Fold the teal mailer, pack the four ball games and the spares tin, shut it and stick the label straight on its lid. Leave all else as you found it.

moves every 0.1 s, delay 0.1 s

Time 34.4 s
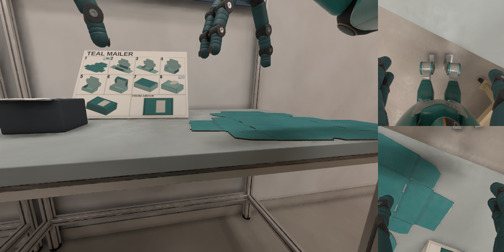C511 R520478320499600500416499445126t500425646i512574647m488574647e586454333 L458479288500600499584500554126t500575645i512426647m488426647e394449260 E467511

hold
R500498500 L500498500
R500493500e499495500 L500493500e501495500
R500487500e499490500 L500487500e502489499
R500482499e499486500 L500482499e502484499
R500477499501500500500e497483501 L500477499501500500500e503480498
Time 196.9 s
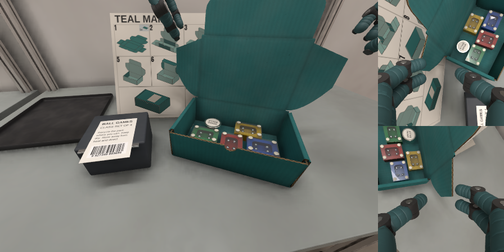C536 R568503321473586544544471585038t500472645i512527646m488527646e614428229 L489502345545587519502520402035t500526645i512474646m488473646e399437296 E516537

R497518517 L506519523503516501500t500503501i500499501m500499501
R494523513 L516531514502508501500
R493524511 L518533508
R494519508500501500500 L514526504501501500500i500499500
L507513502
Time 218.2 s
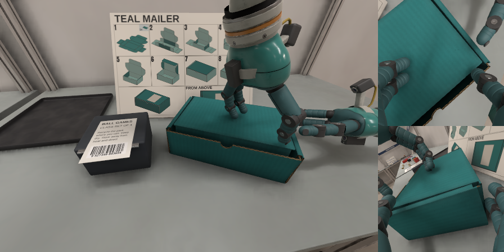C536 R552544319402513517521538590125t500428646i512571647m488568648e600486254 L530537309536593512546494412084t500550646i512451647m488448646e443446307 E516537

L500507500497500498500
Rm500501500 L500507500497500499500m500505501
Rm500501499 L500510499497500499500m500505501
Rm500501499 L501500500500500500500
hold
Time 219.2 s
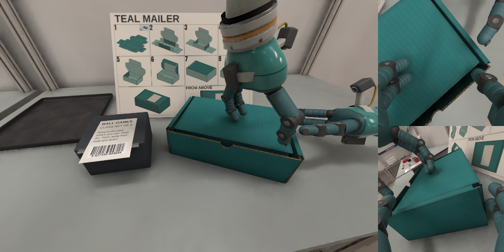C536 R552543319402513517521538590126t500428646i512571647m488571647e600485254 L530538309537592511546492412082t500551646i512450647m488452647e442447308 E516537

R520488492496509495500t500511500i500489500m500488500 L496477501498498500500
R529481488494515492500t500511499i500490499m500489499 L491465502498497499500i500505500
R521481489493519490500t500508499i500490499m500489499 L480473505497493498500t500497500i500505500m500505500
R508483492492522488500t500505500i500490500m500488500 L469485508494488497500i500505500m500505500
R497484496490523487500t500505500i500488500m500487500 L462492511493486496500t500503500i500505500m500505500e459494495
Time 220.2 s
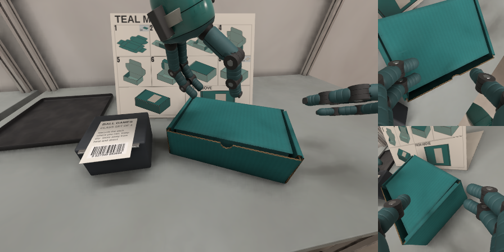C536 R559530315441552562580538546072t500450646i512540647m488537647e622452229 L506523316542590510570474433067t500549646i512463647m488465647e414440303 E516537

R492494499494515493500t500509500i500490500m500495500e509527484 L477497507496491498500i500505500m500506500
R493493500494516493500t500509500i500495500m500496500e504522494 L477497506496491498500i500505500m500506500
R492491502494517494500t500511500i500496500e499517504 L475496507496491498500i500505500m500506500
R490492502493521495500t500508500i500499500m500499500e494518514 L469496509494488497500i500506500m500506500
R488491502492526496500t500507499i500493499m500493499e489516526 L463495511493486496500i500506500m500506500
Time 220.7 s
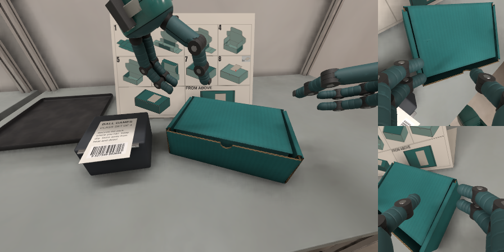C536 R555526315467565569594531516048t500465646i512529647m488529647e625462224 L493521320544589510579466449060t500549646i512470647m488473647e400440298 E516537

R486491502492529499500t500503500i500499500m500499500e483514534 L460495511493485496500i500506500m500506500
R486493502494530502500t500508498i500495499m500495499e479513537 L463495510494486496500i500506500m500506500
R487494502496530506500t500502500i500502500m500502500e478512535 L477496506496491498500i500506500m500506500
R488498502497529509500e478510532 Li500506500m500506500
R490499503499528512500e481510525 L500500501i500506500m500506500
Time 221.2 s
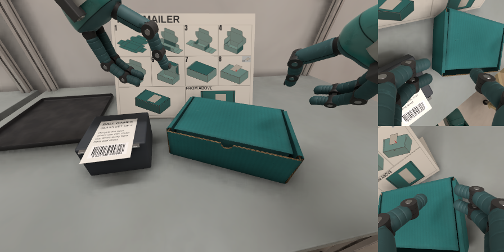C536 R549522316501573569586535462037t500472645i512526646m488526646e616470240 L476519324548587511586457472051t500549646i512479647m488482647e385440288 E516537

R490499503502527515500e484514517 Li500506500m500506500
R489502501503525517500 Li500506500m500506500
R489502501504524517500 Li500506500m500506500
R490502501505524518500 Li500506500m500506500
R491503502506524518500 Li500506500m500506500
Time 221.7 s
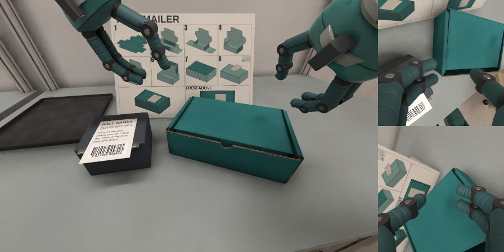C536 R543522317512572568545557432040t500471645i512528646m488527646e607479250 L476518324547587511586457471043t500549646i512487647m488490647e385440288 E516537

R491503502506524518500 Li500506500m500505500
R490503501506524518500 Li500506500
R490502501506524518500e485514508 Lt500496500i500503499m500503499
R491502502505522517500e488500510 Lt500489499i500506497m500507497
R495501502504514511500e493495508 Lt500495500i500502500m500500499
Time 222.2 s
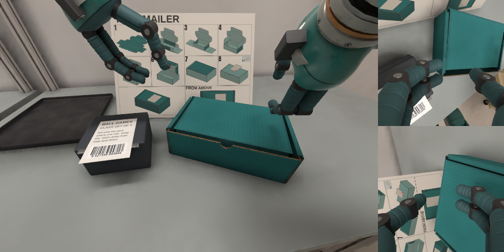C536 R538523318519570569491571431040t500471645i512528646m488527646e599490253 L476518324547587511586457471034t500547646i512495647m488496647e385440288 E516537

R498501500 Lt500495500
Lt500495500i500499501m500497501
Lt500495500
Lt500495500
Lt500495500
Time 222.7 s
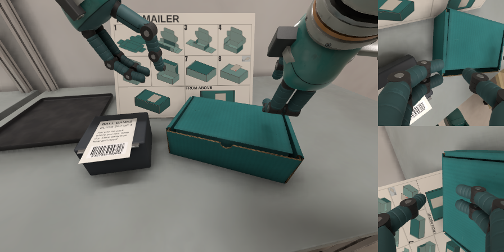C536 R537523318520569569481572433040t500471645i512528646m488527646e597489255 L476518324547587511586457471024t500537646i512496647m488496646e385440288 E516537

Lt500495500
Lt500495500 B496502506
Lt500495500 B486505519
Lt500495500 B474508536
Lt500495500 B464510550
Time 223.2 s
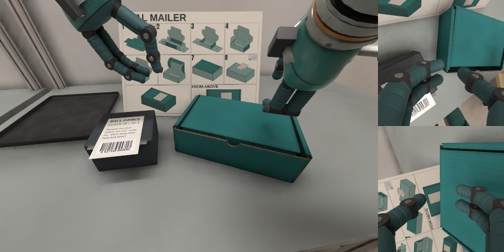C537 R537524318519570569481572433040t500471645i512528646m488527646e598489254 L476519324547588511586457472017t500530646i512496647m488496646e386440289 E516537

Lt500495500 B456512560
Lt500495500 B451514567
Lt500495500 B449515570
Lt500494500 B450514570
Lt500494500 B454513565
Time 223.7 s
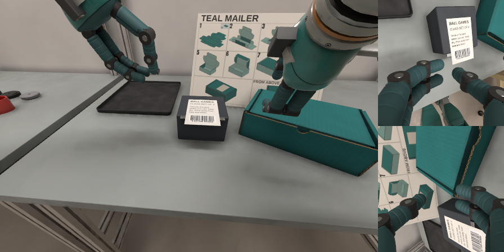C536 R537524318520569569481572433040t500471645i512528646m488527646e600489254 L476518324547587511586457471010t500523646i512496647m488496646e389440293 E516537

Lt500494500 B460511556
Lt500494500 B469509544
Lt500494500 B479506530
Lt500494500 B490503514
Lt500494500
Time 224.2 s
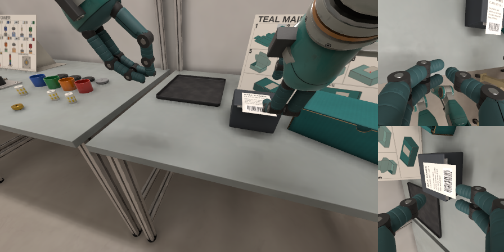C536 R537523318520569569481572434040t500471645i512528646m488527646e598489255 L476518324548587511586457471001t500514646i512496647m488496646e386440289 E516537

Lt500494500
Lt500494500
Lt500496498i500503499m500503499
Lt500491495i500508497m500508497
Lt500487493i500511495m500511495
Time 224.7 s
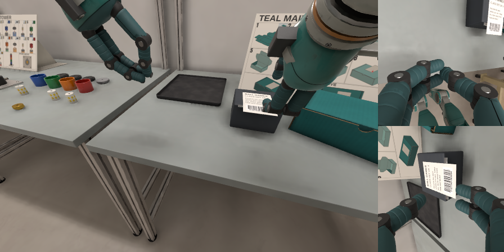C536 R537523318520569569481572433040t500471645i512528646m488527646e597489255 L476518324547587511586457471000t500507645i512496646m488497646e385440288 E516537

Lt500485492i500512494m500512494
hold
hold
R501518507
R503536515
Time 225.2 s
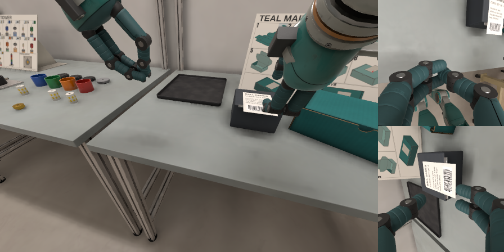C536 R537524319520569570481572434040t500471645i512528646m488527646e597489255 L476518324547587511586457471000t500504644i512499645m488499645e385440288 E516537

R504542519
R504534520
R505521520
R506507518
R503500511
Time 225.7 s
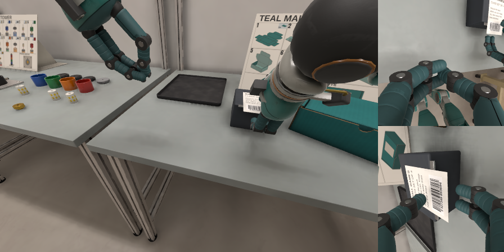C536 R540541329520569569481572433040t500471645i512528646m488527646e595496253 L476518324547587511586457471000t500504644i512499645m488499645e385440288 E516537

hold
R500500501
hold
Rt500504500i500496500m500497500
Rt500505500m500496500
Ri500496500
Rt500505500i500496500m500496500
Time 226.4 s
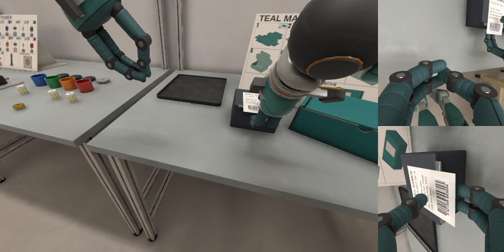C536 R540541331520569569481572433035t500474645i512525646m488525646e594496254 L476518324547587511586457471000t500504644i512499645m488499645e385440288 E516537

Rt500505500i500496500m500496500
Rt500505500i500496500m500496500
Rt500505500i500496500m500496500
Rt500505500i500496500m500496500
Rt500505500i500496500m500496500
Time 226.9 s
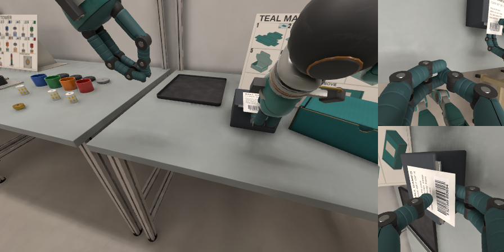C536 R540541331520569569481572433022t500481645i512520646m488520646e594496254 L476518324547587511586457471000t500504644i512499645m488499645e385440288 E516537

Rt500505500i500496500m500496500
Rt500505500i500496500m500496500
Rt500505500i500496500m500496500
Rt500505500i500496500m500496500
Rt500505500i500496500m500496500
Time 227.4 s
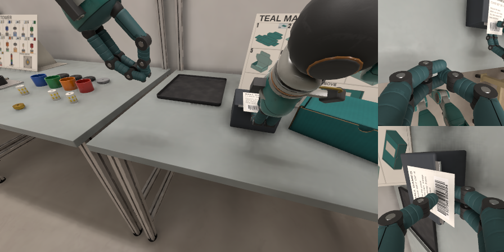C536 R540541331520569569481572433009t500488645i512514646m488514646e594496254 L476518324547587511586457471000t500504644i512499645m488499645e385440288 E516537

Rt500505500i500496500m500496500
Rt500501500i500495500m500496500
Rt500499500i500498500m500495500
Rt500501500i500499500m500499500
Rt500507497i500497499m500498499
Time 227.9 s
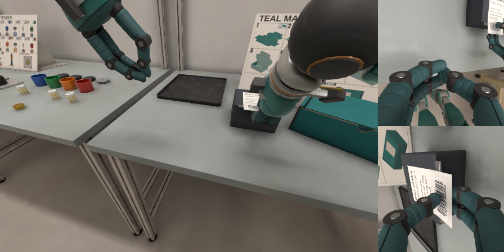C536 R540541331520569569481572433002t500491646i512510647m488510647e594496254 L476518324547587511586457471000t500504644i512499645m488499645e385440288 E516537

Rt500513495i500493497m500495498
Rt500515493i500490496m500491496
R500500499t500513494
R499497496i500490496m500491496
R498493491
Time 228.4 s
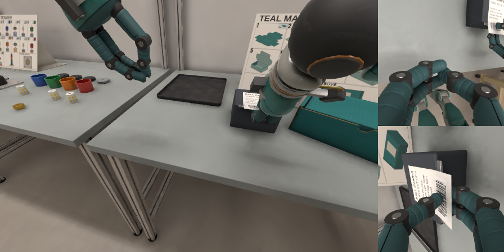C536 R540540331520569570481572434000t500494645i512508646m488509646e594496254 L476518324547587511586457471000t500504644i512499645m488499645e385440288 E516537

R496487487
R496482487t500512494e504490502
R497480488
R497479487
R496473487
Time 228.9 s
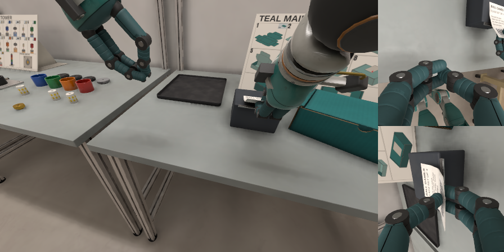C536 R539533325520569570481572434000t500495645i512508646m488508646e596493254 L476518324547587511586457471000t500504644i512499645m488499645e385440288 E516537

R496468488
R497462492e503468510
R499460495e503463510
R499474498
R500492499
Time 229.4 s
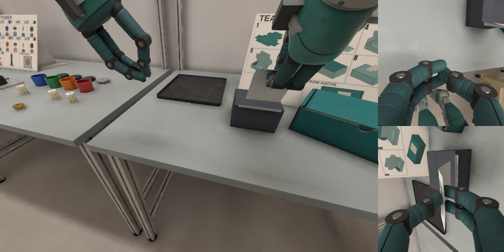C536 R537515320520569570481572434000t500495645i512508646m488508646e598480258 L476518324547587511586457471000t500504644i512499645m488499645e385440288 E516537

R500500500
hold
B501500499
B504496491
B509490476
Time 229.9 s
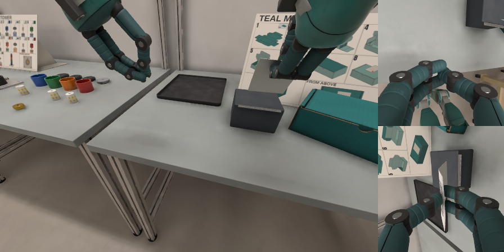C536 R537513320520569569481572433000t500495645i512508646m488508646e597479258 L476518324547587511586457471000t500504644i512499645m488499645e385440288 E516537

B515483460
B520477446
B524472437
B526470432
B525471433
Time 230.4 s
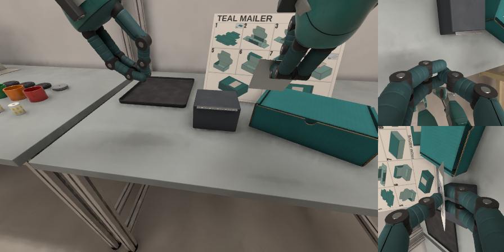C536 R537513320520569569481572433000t500495645i512508646m488508646e598479258 L476518324547587511586457471000t500504644i512499645m488499645e385440288 E516537

B523474439
B519478449
B514484463
B508491478
hold
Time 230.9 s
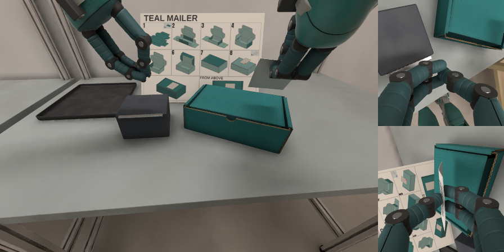C536 R537513320519569569481572433000t500495645i512508646m488508646e597479258 L476518324547588511586458471000t500504644i512499645m488499645e384440287 E516537

hold
hold
hold
hold
hold
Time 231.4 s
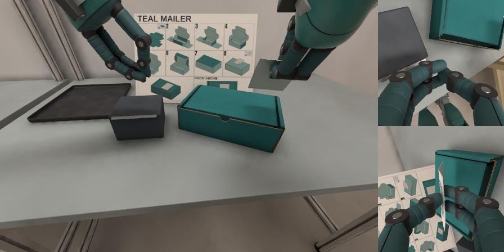C536 R537513320520569569481572433000t500495645i512508646m488508646e598479258 L476518324547587511586457471000t500504644i512499645m488499645e385440288 E516537

hold
hold
R496501516500502500500 L515504511500501500500
R491502532500504500500 L531508523
R489502538500505500500 L538510528500501500500
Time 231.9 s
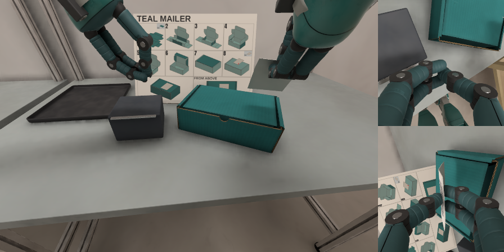C536 R536513322520569569480572434000t500495645i512508646m488508646e596479259 L478519326547587511586457471000t500504644i512499645m488499645e387441290 E516537

R489501538500505500500 L537509528500501500500
R490503534500505500500 L533507524500501500500
R491507529500504500500 L529506521501501500500
R494515519501503500500 L519504514
R497523507 L508503506
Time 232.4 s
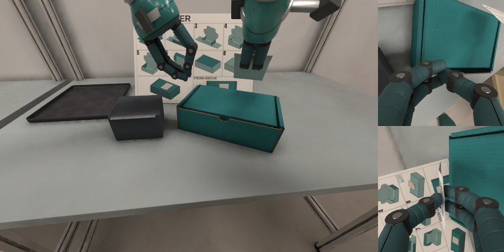C536 R531515341527570566474572435000t500495645i512508646m488508646e582479268 L497523340547588509585458469000t500504644i512499645m488499645e406447302 E516537

R497525494
R494521487e501505498 L501500501
R495517488e501498500 L507501506500501500500
R497512492e501497500 L515504511
R498510495 L520506514
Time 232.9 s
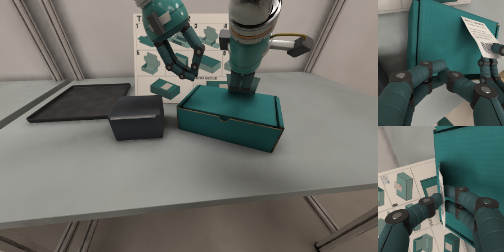C536 R529526339528569567474572436000t500495645i512508646m488508646e580483267 L500524342547588510585458468000t500504644i512499645m488499645e410448304 E516537

R499507497 L522505516500501499500
R499508496 L522505516
R498508496 L522506516500501500500
R498507497 L522505517
R499507497 L522505517
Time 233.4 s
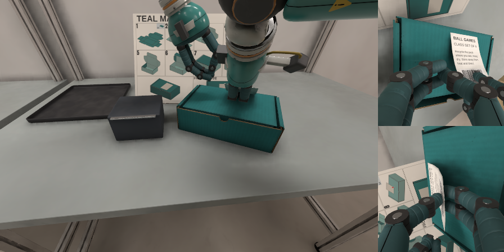C536 R528531337528569567474572436000t500495645i512508646m488508646e580485267 L512527351548588508584457467000t500504644i512499645m488499645e423455308 E516537

R499507497 L522505517501501500500
R499507497 L521506515
L513504509
hold
L500499501
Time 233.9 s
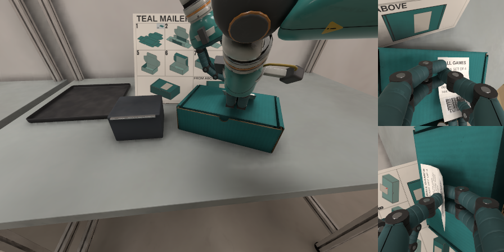C536 R527534335528569567474572436000t500495645i512508646m488508646e579487266 L522530358547588508584458465000t500504644i512499645m488499645e437461309 E516537

hold
Rt500511495i500490496
L502501500
L512506499
L524511497
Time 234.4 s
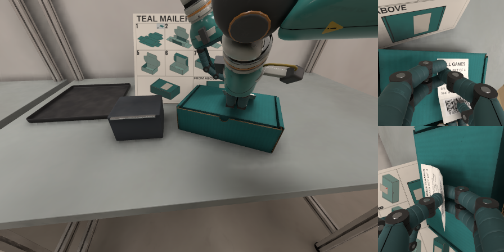C536 R527534336528569567474572436000t500495645i512508646m488508646e580487266 L523530358548588508584458465000t500504644i512499645m488499645e437461309 E516537

L528515496
L525515497
L515518498
L506518499
L501512500
